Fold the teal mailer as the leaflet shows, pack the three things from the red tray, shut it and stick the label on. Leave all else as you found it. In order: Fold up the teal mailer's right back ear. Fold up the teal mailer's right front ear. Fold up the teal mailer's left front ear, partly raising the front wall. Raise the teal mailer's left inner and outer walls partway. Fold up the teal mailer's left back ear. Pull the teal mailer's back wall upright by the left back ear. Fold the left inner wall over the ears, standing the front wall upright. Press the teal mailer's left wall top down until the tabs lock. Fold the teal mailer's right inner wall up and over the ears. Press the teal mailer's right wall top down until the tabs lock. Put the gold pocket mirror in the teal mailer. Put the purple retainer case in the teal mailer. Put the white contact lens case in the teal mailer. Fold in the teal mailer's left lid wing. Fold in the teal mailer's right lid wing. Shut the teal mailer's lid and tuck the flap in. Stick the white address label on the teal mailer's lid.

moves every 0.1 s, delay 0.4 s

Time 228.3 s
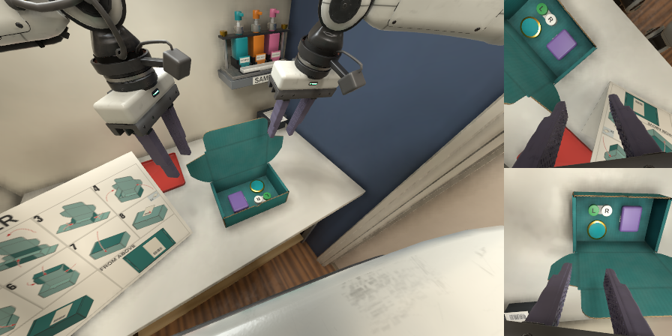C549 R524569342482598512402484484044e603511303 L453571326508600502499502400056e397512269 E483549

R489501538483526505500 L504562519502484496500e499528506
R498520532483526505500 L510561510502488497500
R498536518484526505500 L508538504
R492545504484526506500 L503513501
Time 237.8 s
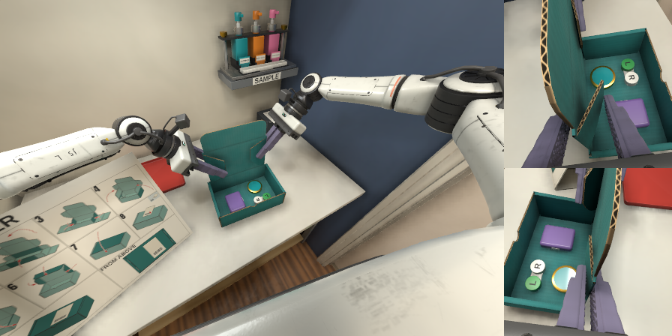C549 R503605358441576474459499591007e587535317 L474607344559577526540500408044e390546267 E483549

L484497486497500508500
L476495481495500511500
L470491480493500514500
L467487482492500516500
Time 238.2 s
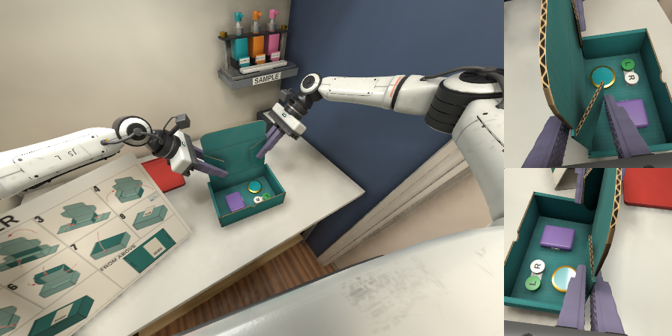C549 R503605358441576474459499591007e587535317 L473607343557578526541500409044e389544266 E483549

L473476488494500513490
L485461497
L493454506
L493454515499500499500
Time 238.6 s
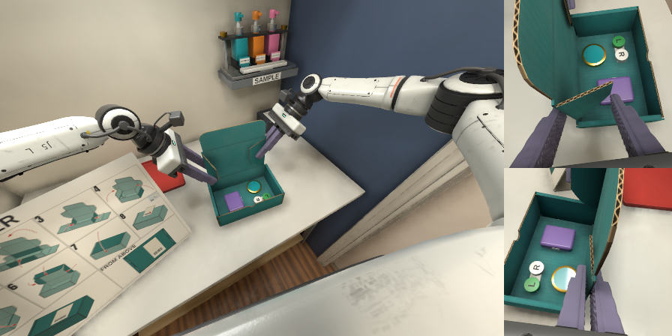C549 R503605358440576474460499591007e587535317 L462604335542589519541500409060e386534264 E483549

L494462526500500499500
L494474537500500499500
L505485540500500499500
L524491537501500499500
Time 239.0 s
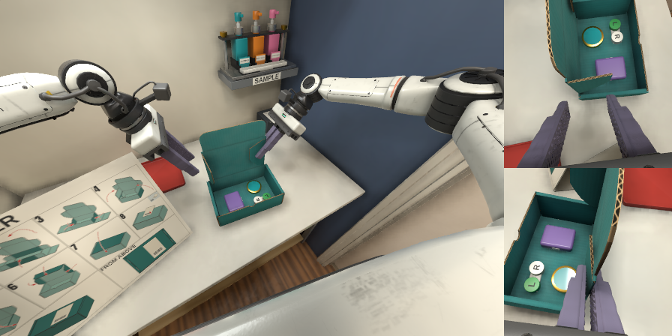C549 R503605358440576475460499591007e587535317 L456586335535592516541500409050e388525265 E483549

L538494530
L545496524501500499500
L547497520
L548498518502499499500
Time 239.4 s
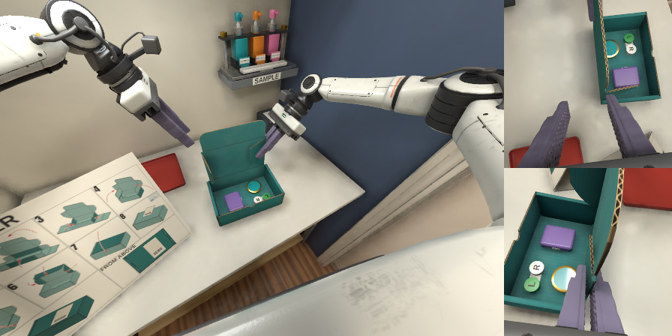C549 R503605358440576474460499591007e587535317 L456575350537592516541499409050e401523275 E483549

L541500506
L527503485e496494497
L516509473
L512516473
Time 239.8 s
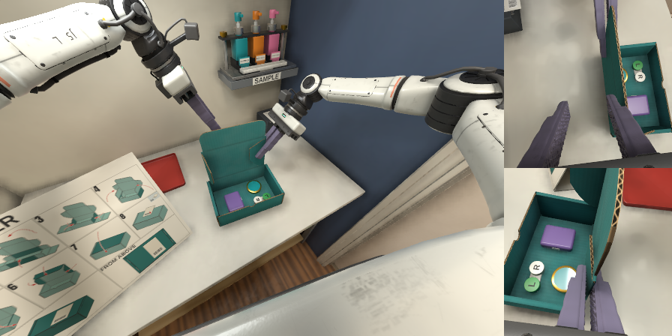C549 R502605358440576474459499591007e587535317 L479573361538591516541499409050e420523283 E483549

L510524480
L507529488
L504527493
L503523495
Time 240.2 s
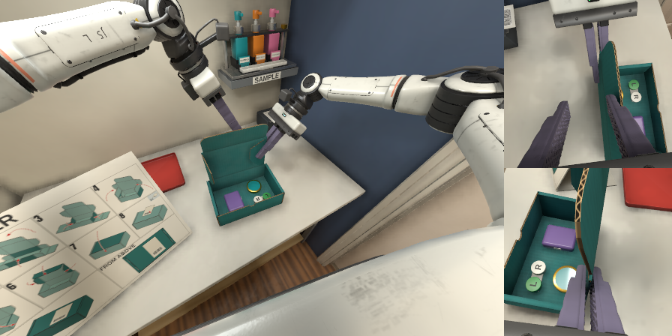C549 R503605357440576474458498591007e588535317 L488575353538591519542501409049e416520282 E483549

L503519496
R501505502 L503518496
L502514497
L500509499
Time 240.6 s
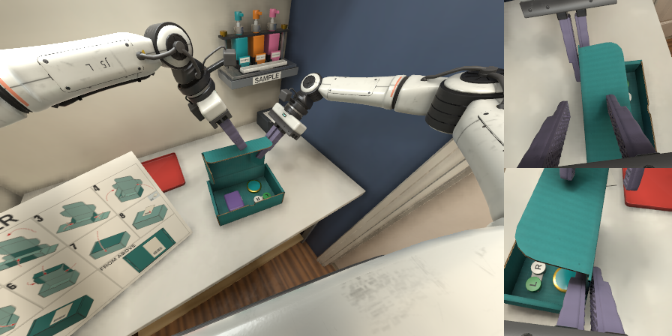C549 R503605357441576474458499591007e587535317 L489584349538591518541501409050e413524281 E483549

hold
hold
hold
R500501501500500500500
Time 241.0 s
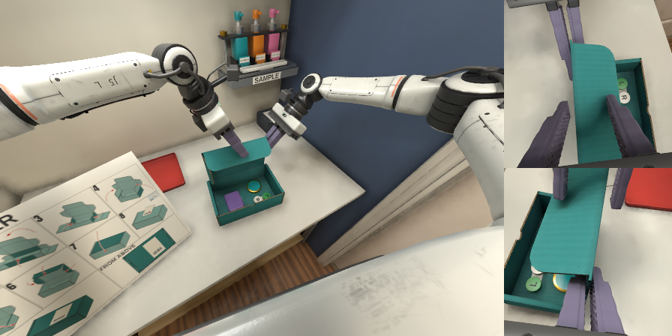C549 R503605357441576474458499591007e587535317 L491588347539590518541500409050e412526281 E483549

hold
hold
hold
R500500500
hold
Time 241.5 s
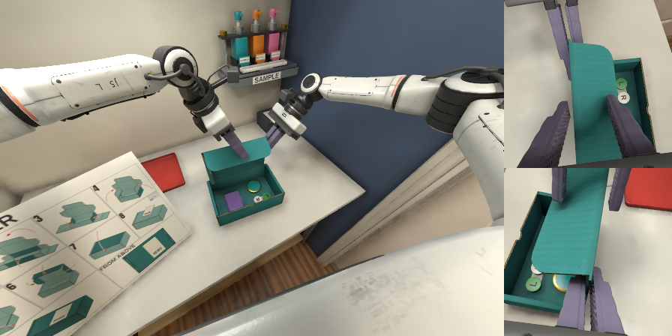C549 R503605357441576474458499591007e587535317 L491589347539591518541500409050e412526281 E483549

hold
hold
R500500500500500500537
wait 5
R500501501500501499516
R501502500501503496500
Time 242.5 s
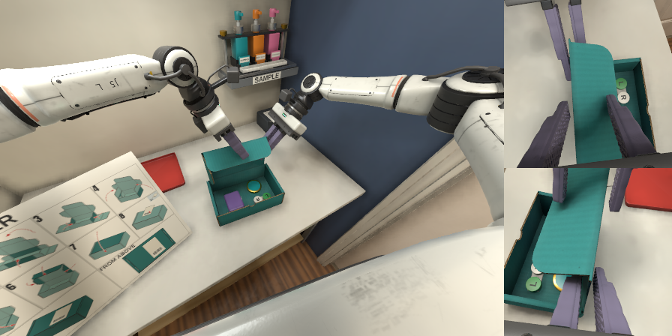C549 R503605357441576474458499591037e588535317 L491589347539591517541500409050e412526281 E483549

R506502499502505493500
R519499501503504489500
R532494505505501486500
R536488509506500485500
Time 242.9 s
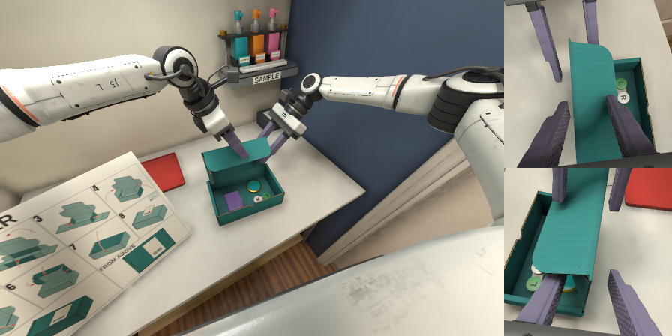C549 R503605357441577475459499591060e588534317 L491589347539591517541500409050e412526281 E483549

R530489516506500486464 L499503499500501500500
R508504532503500491500e473496511 L498507491502503501500
R485521541500500498500e453513520 L498511484504504502500
R465533524 L500515481507502504500
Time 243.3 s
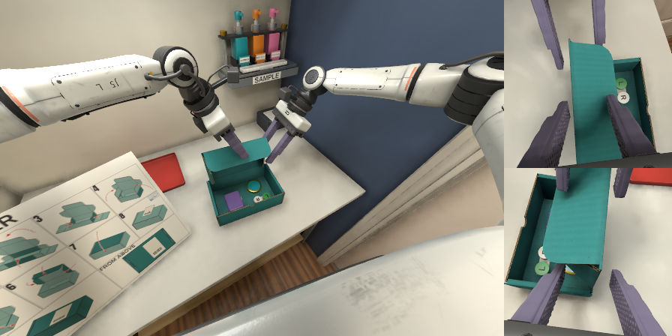C549 R515602359458589484463500593060e592526314 L491589347539591517541500409050e412526281 E483549

R453537503500500501500 L504517479510501505500
R450535489501500502500 L506519479511501505500
R449534482501500502500 L505523481510500505500
R450534479500500502500e474514502 L505525483510500505500
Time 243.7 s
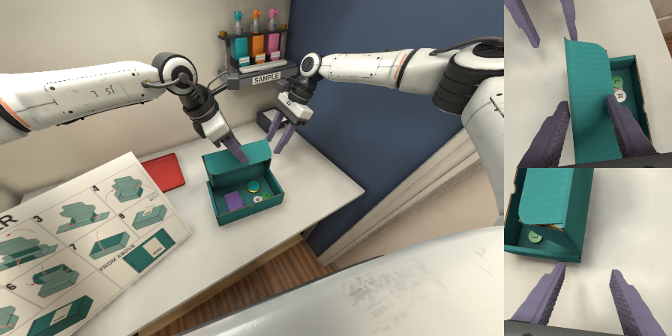C549 R514607371464592485463501593041e576530321 L491592342538590520538505407050e408525279 E483549

R456531479500500502500e476514501 L504522486510500505500
R477518482e493507500 L502514493506500503500
R496505486e507498500
R503500493500501501500e509496500
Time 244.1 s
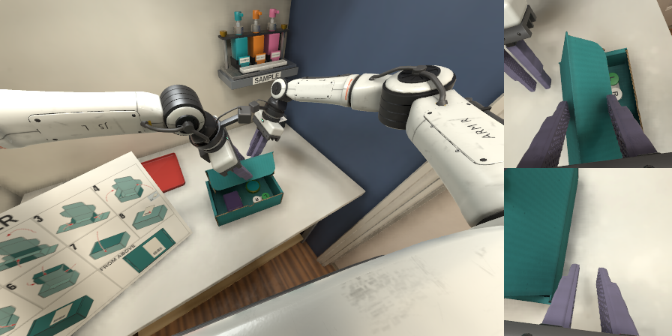C549 R491623366462591485463500593024e562538323 L494599333532588535536523410051e407522278 E483549

hold
hold
L498504501501500501500
L498510497504500502500
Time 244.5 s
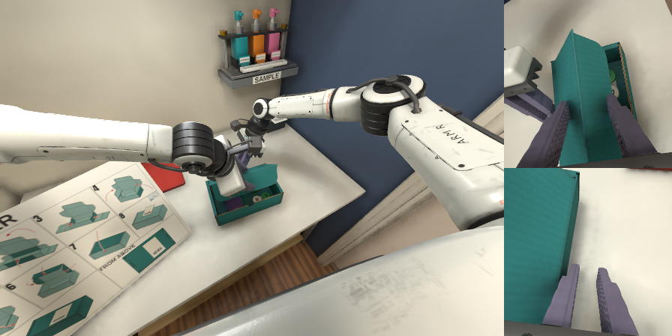C549 R483629359461591485463499593024e562539323 L495603330529586542535531412051e408522278 E483549

L498516493506500503500
L498519493507500504500
L499519496506500503500
L499517498504499502500
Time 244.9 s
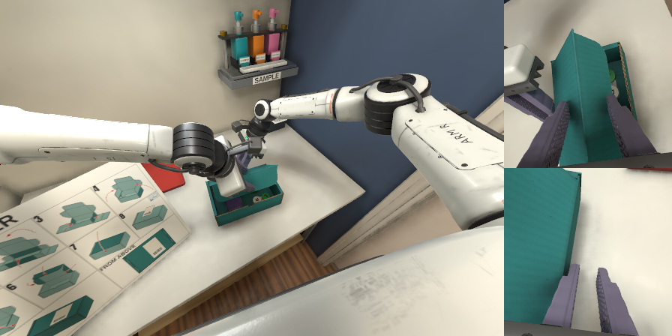C549 R483629359461591485463499593024e562539323 L495604330529586543535532412050e408523279 E483549

L498516499501499501533e505508503
L499513496490499497500
L501508492479500493500
L503505490476500491500
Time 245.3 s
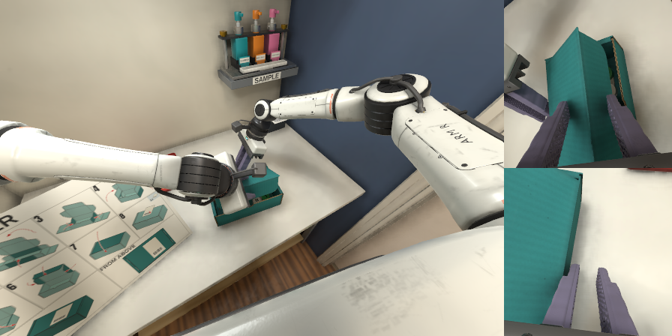C549 R483629359461591485463500593024e562539323 L496611327526582551533542415051e410528280 E483549

L504505490477499491500
L503507493483500493500
L502509496490500496500
L501511498496500498500
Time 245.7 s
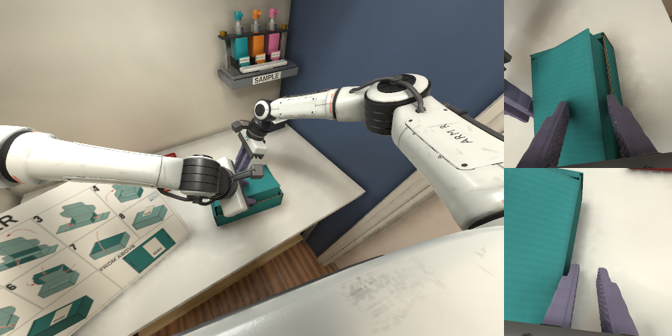C549 R483629358461591485463500593024e562539323 L496615323532588535535523409068e408528279 E483549

L500511499
L500510500
L500509500
hold
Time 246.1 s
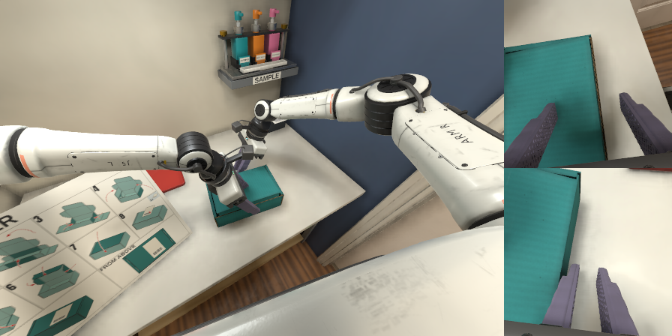C549 R483629358461591485463500593024e562539323 L498617321539591516537501407084e407533279 E483549

hold
R504489508 L500495500
R509476514500499499500 L497482499498501501500
R522470513502497496500 L485471497498505505500
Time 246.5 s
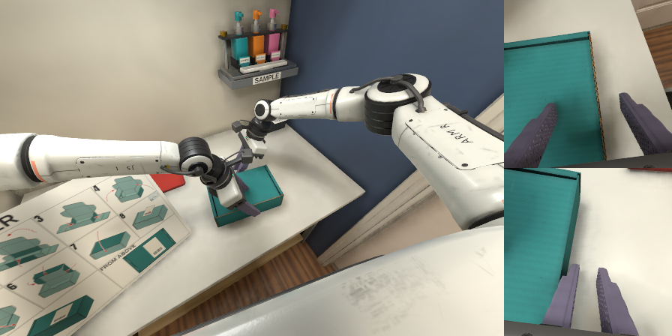C549 R483629359461591485463500593024e562540323 L498620321540590517537502407084e407534280 E483549

R534470508505494494500 L471467494499509510500
R539470508506493492500e519473496 L466467493499510511500
R540471508505493491500e516472494 L467470493499510511500
R540471508505493491500e516475493 L479482496499506507500
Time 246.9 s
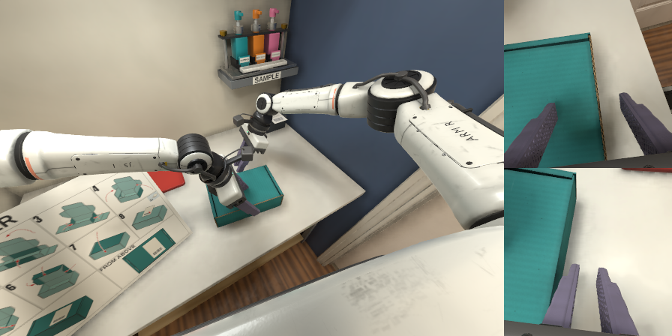C549 R486622362462591485462500593024e564535323 L496615320538591515535501406084e405529278 E483549

R538473507505493492500e516479493 L493494499
R523484504503496495500 L500500500500500501500
R507495501
hold
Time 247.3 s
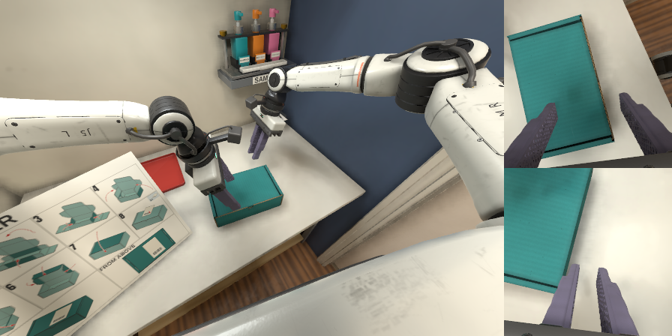C549 R504609366475596490453497588024e573523320 L482601318525596510521505402084e401520274 E483549

hold
hold
hold
hold
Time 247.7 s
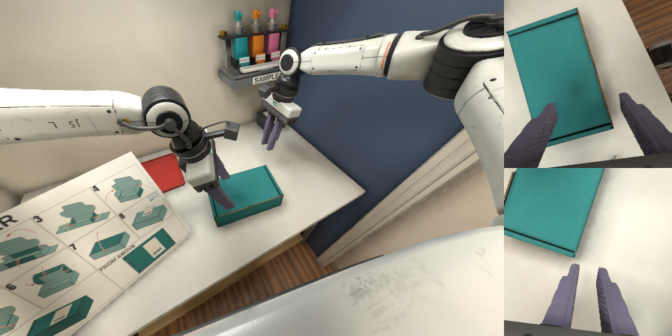C549 R512603367481598493448496586024e576520319 L482601317524597510521505402084e402520274 E483549

R499501500
hold
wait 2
B500500505
B500500519
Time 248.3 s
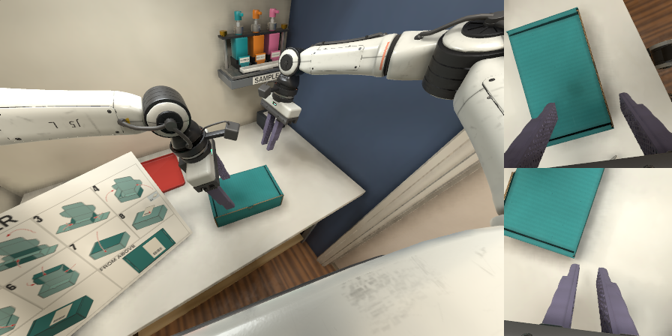C549 R512603367481598493448496586024e575520319 L482601317524597510521505402084e402520274 E483549

R499500500 L499500500 B500500536
R498500500 B500500548
R498500500 B500500549
B500500539
B500500521
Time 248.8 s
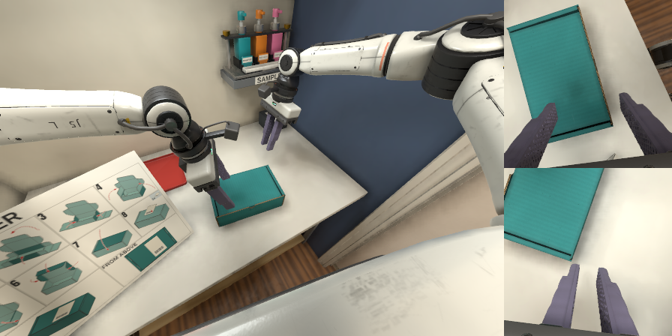C549 R512603367480598493448496586024e573520320 L482601317524597510521505402084e400520272 E483549

R502500500
R503500500
hold
L500500500
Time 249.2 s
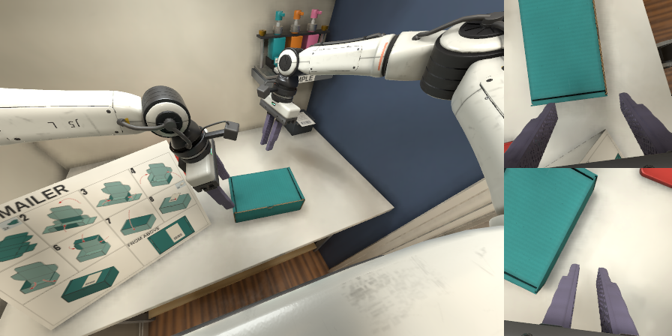C549 R511603367481598493448496586024e575520320 L482601317524597510521505402084e402520274 E483549

hold
hold
R504499502501500500540
R521497510505502501540
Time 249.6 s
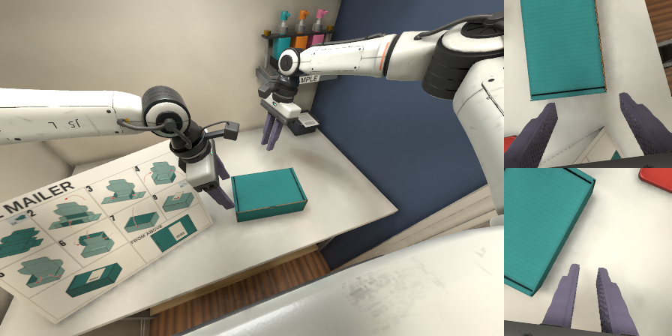C549 R512603367481598493448496586024e575520319 L482601317524597510521505402084e402520274 E483549

R540495520510505502540
R551499525512506502540e541498484
R552507526513505502500e538501483
R548518526513505501500e534512485
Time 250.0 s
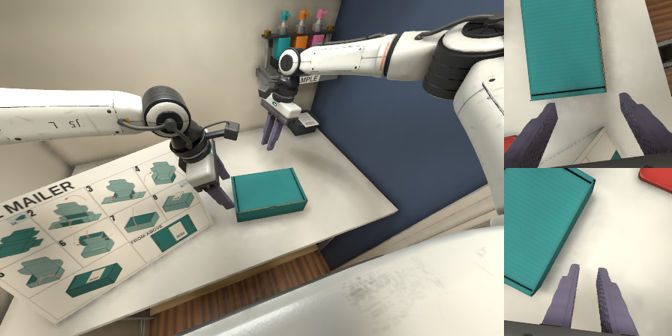C549 R514603368481598494449495586024e579520318 L482601317524597510521505402084e402520274 E483549

R545524526512506501500e530523487
R545517530512506502500e525519487
R545503534513505502500e520509487
R543488536513505501500
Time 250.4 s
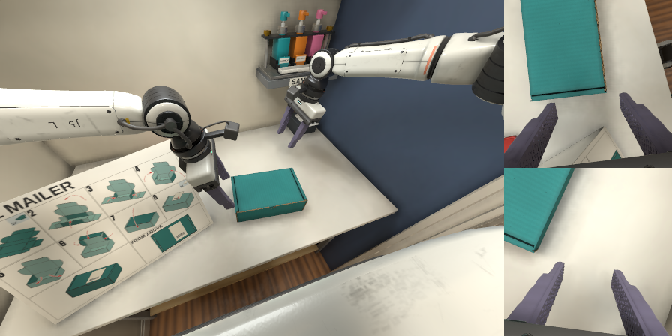C549 R535604379478596515456477587072e596522311 L482601317524597510521505402084e402520274 E483549

R541479537513506501500
R538476538513506502500
R535480540512505502500
R523499542512505501500
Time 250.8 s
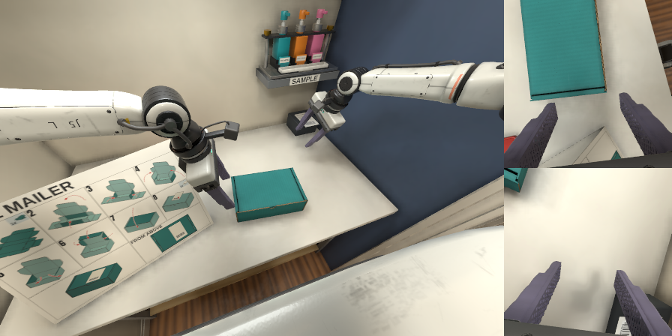C549 R556609393477591534464459584072e606527305 L482601317524597510521505402084e402520274 E483549

R510516541512505501500
R503515525508504501500
R500505508
hold
